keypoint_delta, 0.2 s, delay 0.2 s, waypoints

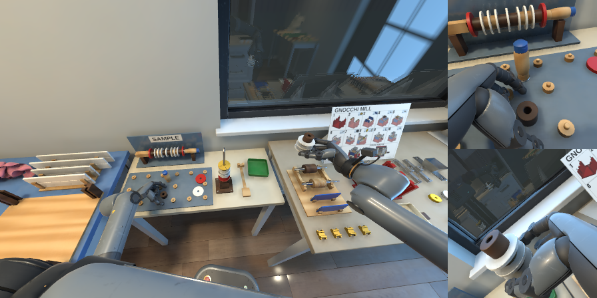R 300 405 379, -83 34 44, 51 13 85, 32, tips 17 12 124, 26 77 125, 6 45 63, -14 43 56. L -307 699 338, 50 86 7, 23 -6 -97, 49, tips 17 -1 124, 28 -90 125, 6 -44 74, -13 -40 66. Head 8 47. Camera 715, 0 73 68, 100 0 0

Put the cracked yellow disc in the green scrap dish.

R500500499507502514493498489t505528495i498473493m500500500r500500500 L501460500498500505499500496t500499500i500500500m500500499r500500500
